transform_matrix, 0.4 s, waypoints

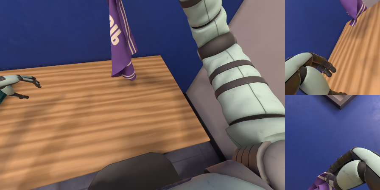R 573 -34 1314, 54 21 -82, 76 31 58, 0, tips 13 36 102, 16 47 104, 3 47 104. L 519 350 994, 16 -14 -98, -73 64 -22, 45, tips 12 -11 105, 18 -68 105, 3 -69 105. Base. Head -15 45. Camera 147 -20 1339, 57 -18 -80, -26 -97 4
right matrix: -0.373 0.757 0.536 0.573 0.928 0.305 0.215 -0.034 -0.001 0.578 -0.816 1.314; gripper: 0.000; thumb: 0.013 0.036 0.102; index: 0.016 0.047 0.104; middle: 0.003 0.047 0.104
left matrix: -0.660 -0.734 0.163 0.519 -0.752 0.644 -0.144 0.350 0.001 -0.218 -0.976 0.994; gripper: 0.045; thumb: 0.012 -0.011 0.105; index: 0.018 -0.068 0.105; middle: 0.003 -0.069 0.105
base: 0.000 0.000 0.000
head: -0.262 0.786

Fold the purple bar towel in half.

right matrix: -0.455 0.717 0.528 0.580 0.890 0.368 0.269 0.005 -0.001 0.593 -0.805 1.310; thumb: 0.015 0.053 0.094; index: 0.016 0.034 0.099; middle: 0.004 0.041 0.101
left matrix: -0.655 -0.732 0.188 0.515 -0.755 0.633 -0.168 0.360 0.004 -0.252 -0.968 0.990; gripper: 0.046; thumb: 0.012 -0.010 0.105; middle: 0.003 -0.068 0.105
head: -0.260 0.785
